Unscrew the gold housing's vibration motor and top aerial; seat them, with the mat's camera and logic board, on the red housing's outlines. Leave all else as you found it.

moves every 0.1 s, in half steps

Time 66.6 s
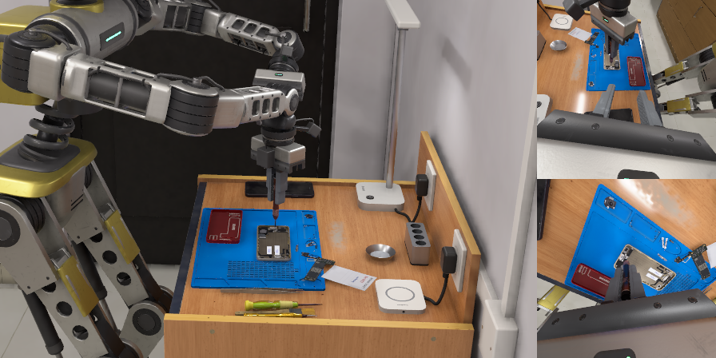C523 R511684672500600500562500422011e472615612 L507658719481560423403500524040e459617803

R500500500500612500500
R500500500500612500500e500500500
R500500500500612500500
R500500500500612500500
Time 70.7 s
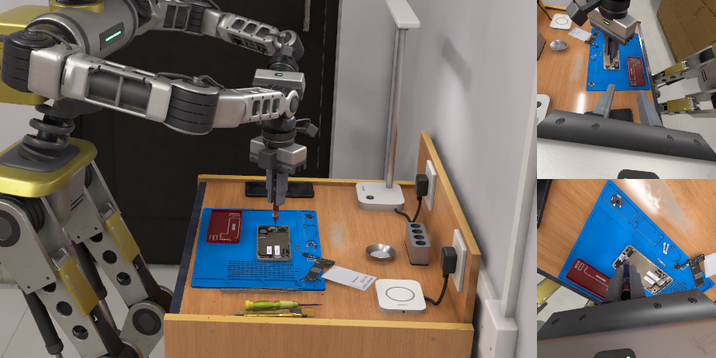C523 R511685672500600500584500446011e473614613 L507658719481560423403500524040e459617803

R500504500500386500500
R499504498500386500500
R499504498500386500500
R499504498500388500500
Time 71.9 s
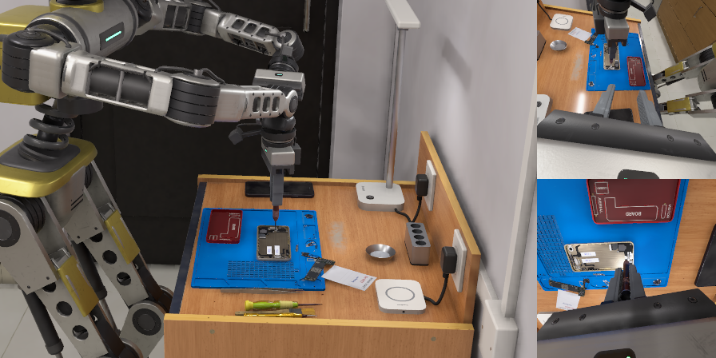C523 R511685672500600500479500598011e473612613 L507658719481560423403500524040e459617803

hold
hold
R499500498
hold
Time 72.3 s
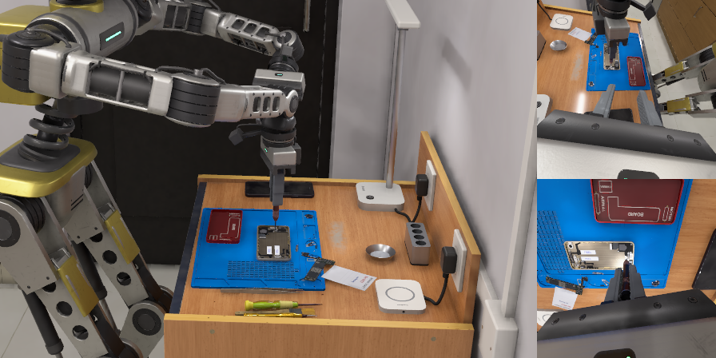C523 R511685672500600500477500597011e473612613 L507658719481560423403500524040e459617803

R502496499
R502494499500508500500
R500494500500546500500
R500498500500588500500
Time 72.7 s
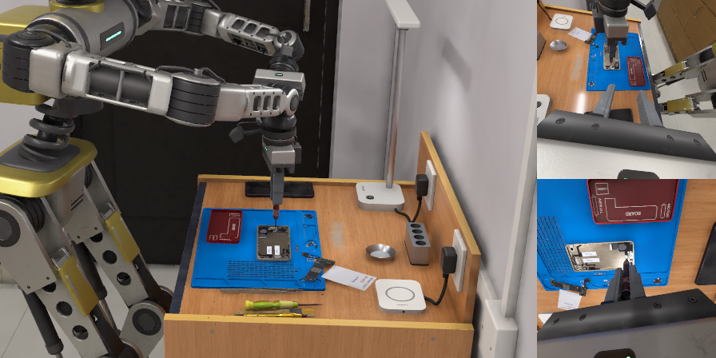C523 R511684672500600500491500600011e473611613 L507658719481560423403500524040e459617803

R500500500500608500500
R500500500500610500500
R500500500500612500500
R500500500500612500500
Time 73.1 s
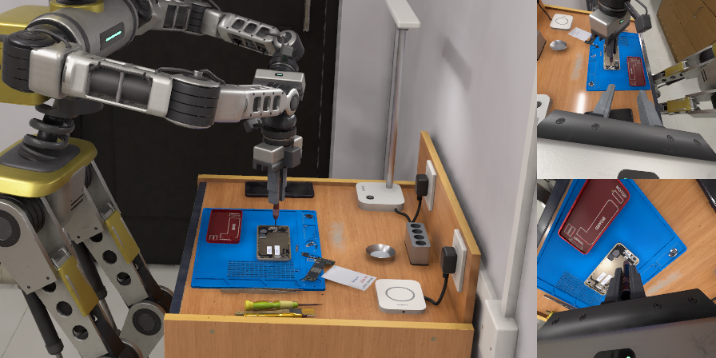C523 R511684672500600500565500576011e473612613 L507658719481560423403500524040e459617803

R500500500500612500500
R500500500500612500500
R500500500500612500500
R500500500500612500500
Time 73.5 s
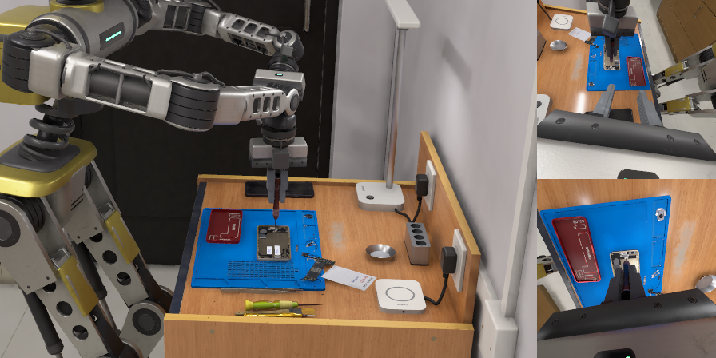C523 R512684672500600500600500503011e473613613 L507658719481560423403500524040e459617803

R500500500500612500500
R500500500500612500500
R500500500500612500500e500498500
R500500500500612500500
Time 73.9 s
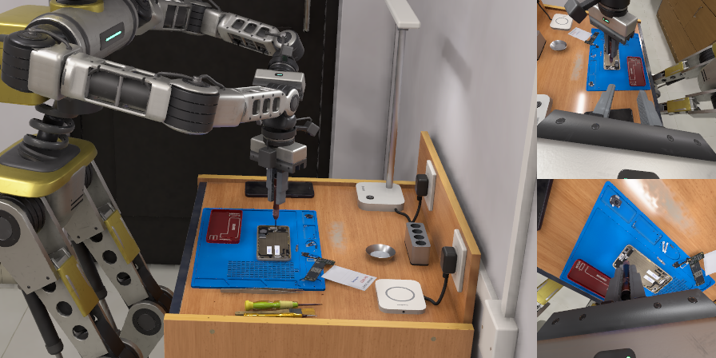C523 R512684672500600500570501428011e473614613 L507658719481560423403500524040e459617803

R500500500500612500500
R500500500500612500500
R500500500500612500500
R501500502498612501500
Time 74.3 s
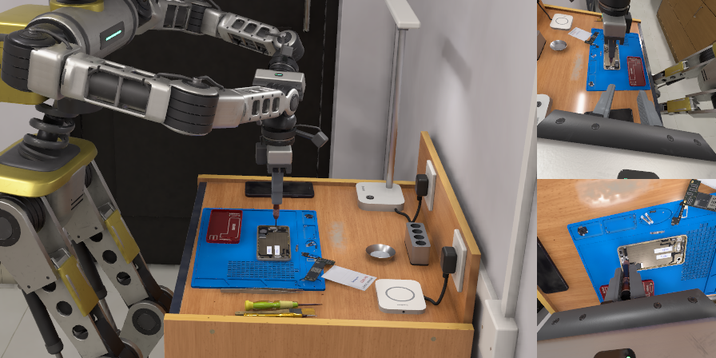C523 R512684672500600501494501400011e472615612 L507658719481560423403500524040e459617803

R498500501498612501500
R498500501500612500500
R500500500500612500500
R500500500500612500500
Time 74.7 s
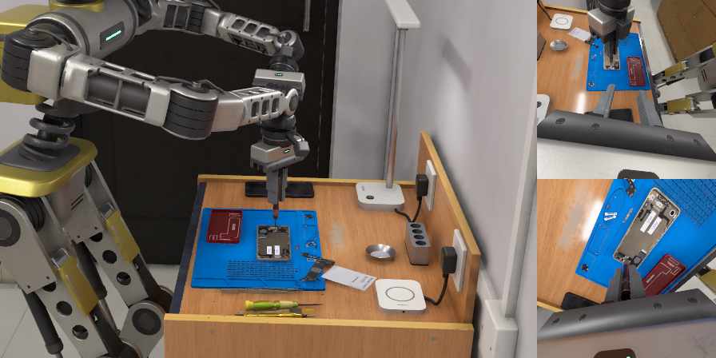C523 R511684672500600500423500437011e472616613 L507658719481560423403500524040e459617803

R500500500500612500500
R500500500500606500500
R500500500500566500500
R500500500500524500500
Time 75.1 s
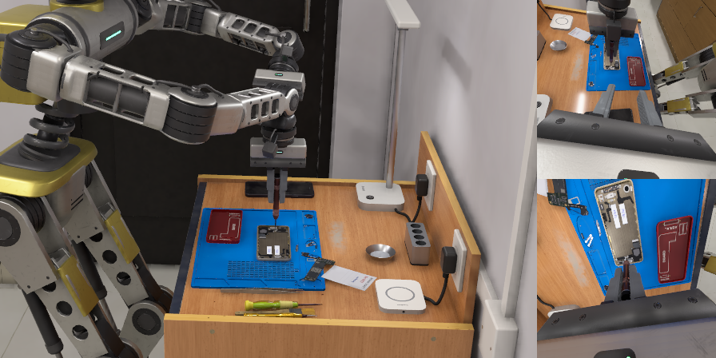C523 R511684672500600500400500501011e472618613 L507658719481560423403500524040e459617803

hold
hold
R500500500500500500500
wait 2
R500502500
R502504499
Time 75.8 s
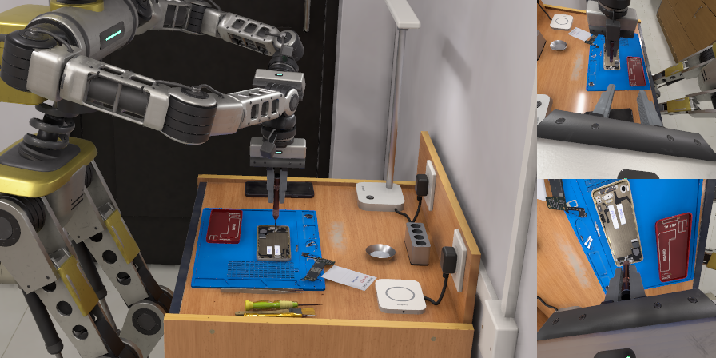C523 R511684672500600500400500503011e472618612 L507658719481560423403500524040e459617803

hold
R500504500
hold
R500504500
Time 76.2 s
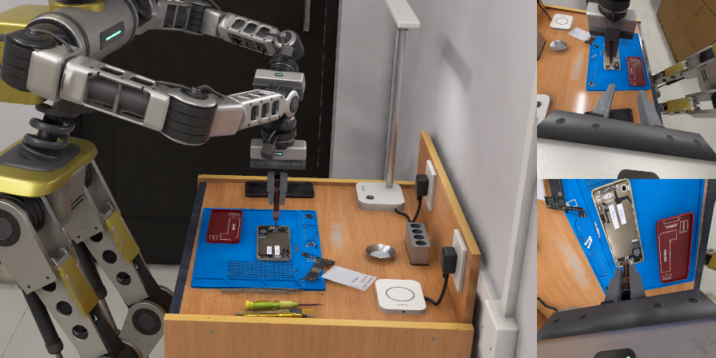C523 R512685672500600500400500503011e471619613 L507658719481560423403500524040e459617803

hold
hold
R500504500500454500500
R500504500500408500500
R500504500500390500500
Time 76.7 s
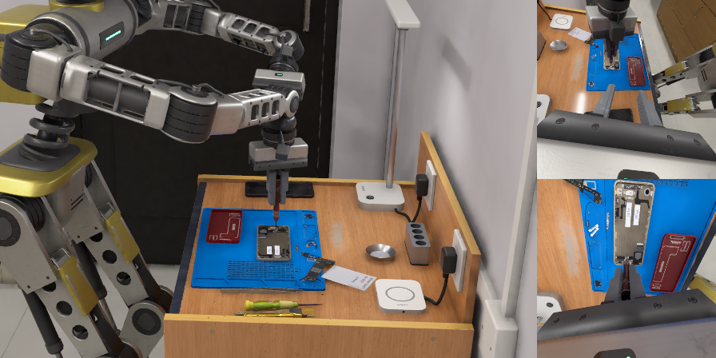C523 R512685672500600500408500461011e472618613 L507658719481560423403500524040e459617803

R500504500500388500500
R500504500500386500500
R500504500500386500500
R500504500500386500500
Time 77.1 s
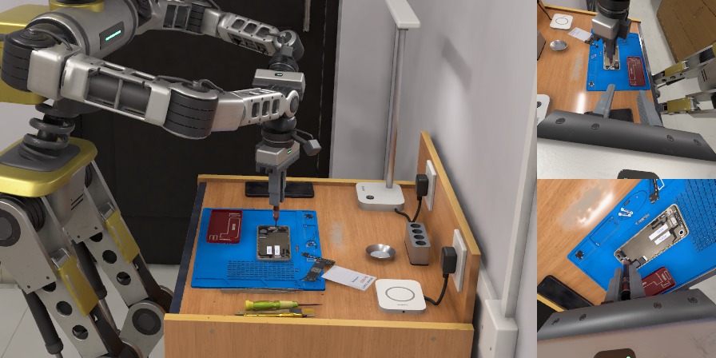C523 R512685672500600500466500406011e472616613 L507658719481560423403500524040e459617803

R500504500500386500500
R499504498500388500500
R499504498500388500500
R499504498500386500500
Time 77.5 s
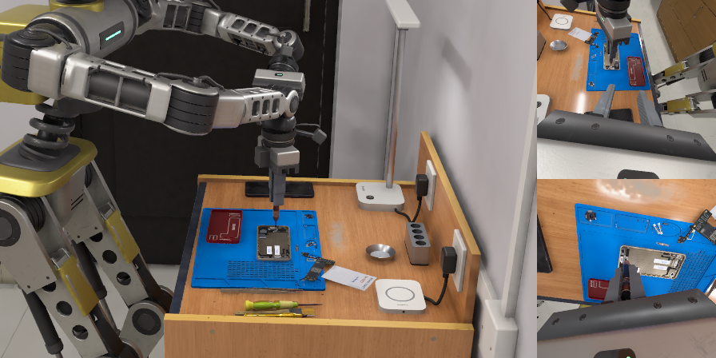C523 R512685672500600500546500411011e472615613 L507658719481560423403500524040e459617803

R499504498500386500500
R499504498500386500500
R499504498500386500500
R499504498500386500500
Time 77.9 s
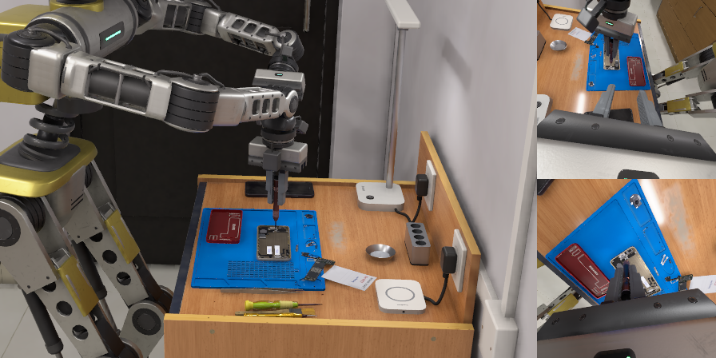C523 R511685672500600500597500475011e473613613 L507658719481560423403500524040e459617803

R502504499500388500500
R502504499500388500500
R502504499500386500500
R500504500500386500500
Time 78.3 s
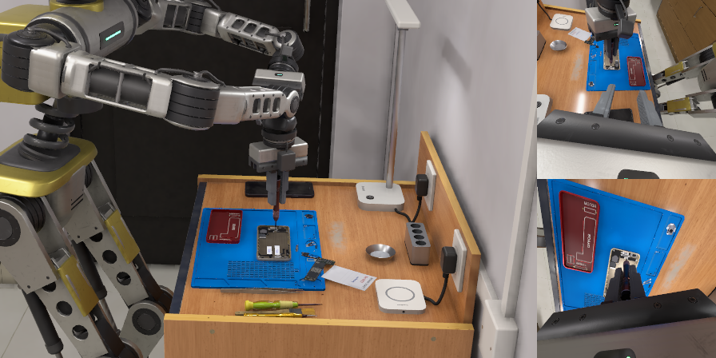C523 R512685672500600500584500554011e473613613 L507658719481560423403500524040e459617803

R500504500499386498500
R500504500499386498500
R500504500500386500500
R500504500500388500500
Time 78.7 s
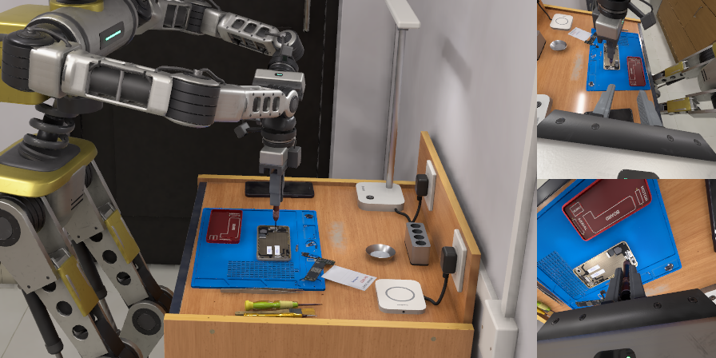C523 R512685672500600500517500599011e473612613 L507658719481560423403500524040e459617803

R500504500500394500500
R500504500500432500500
hold
hold
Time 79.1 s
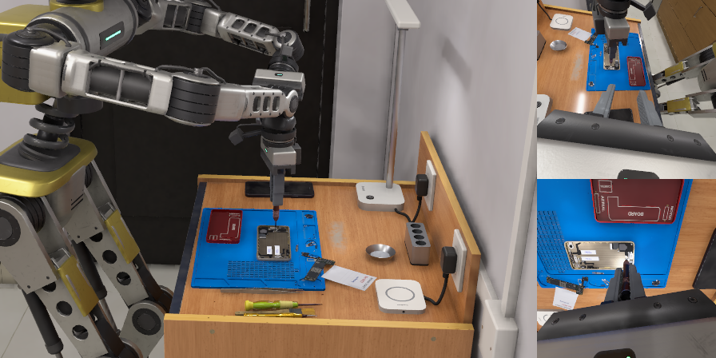C523 R512685672500600500477500597011e473611613 L507658719481560423403500524040e459617803

hold
R500502500
R500498500
R500496500
R500494500500506500500
R499496498500544500500
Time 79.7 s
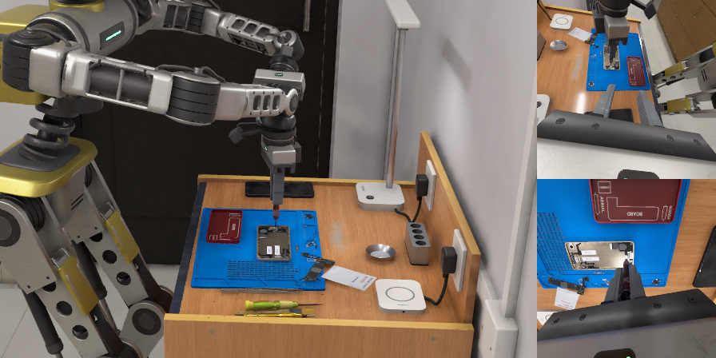C523 R511684672500600500483500598011e473611613 L507658719481560423403500524040e459617803

R500498500500588500500
R500500500500608500500
R501500502500610500500
R500500500502612499500
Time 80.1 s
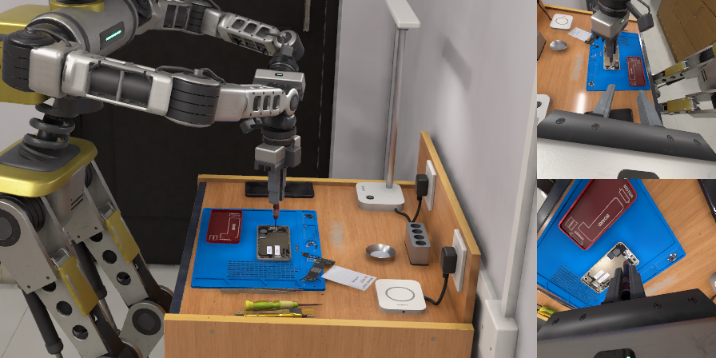C523 R512684672500600500557500582011e473611613 L507658719481560423403500524040e459617803

R499500498502612499500
R500500500500612500500
R500500500500612500500
R500500500500612500500
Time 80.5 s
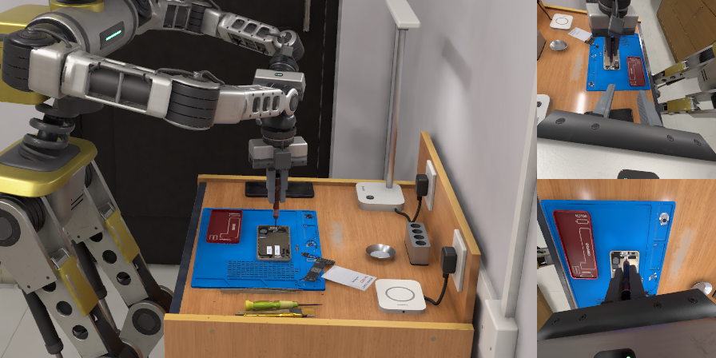C523 R512684672500600500599500513011e473612613 L507658719481560423403500524040e459617803

R500500500500612500500e500498500
R500500500500612500500
R500500500500612500500
R500500500500612500500
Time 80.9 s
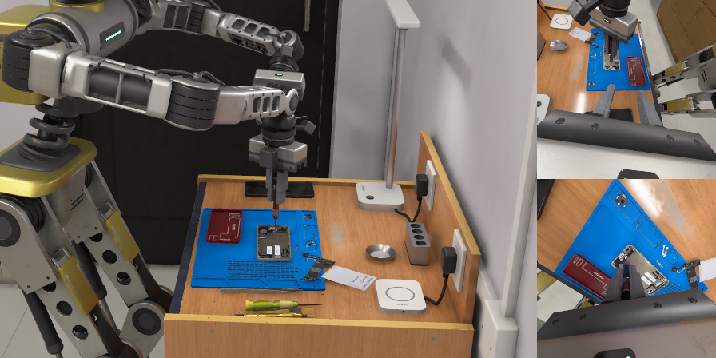C523 R511684672500600500577500436011e473613613 L507658719481560423403500524040e459617803

R500500500500612500500
R501500502500612500500
R500500500500612500500
R500500500500612500500
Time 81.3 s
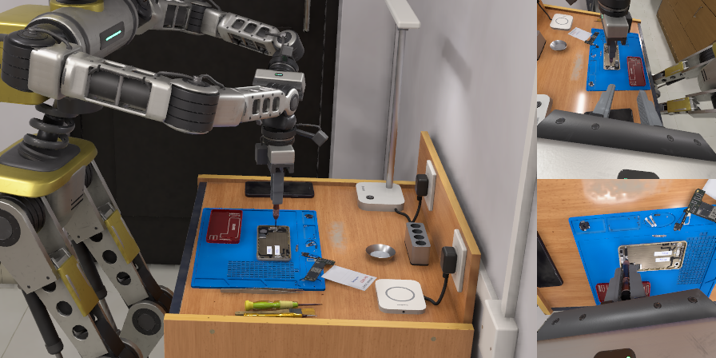C523 R512684672500600500505500400011e473614613 L507658719481560423403500524040e459617803

R500500500500612500500
R500500500500612500500
R500500500500612500500
R500500500500612500500
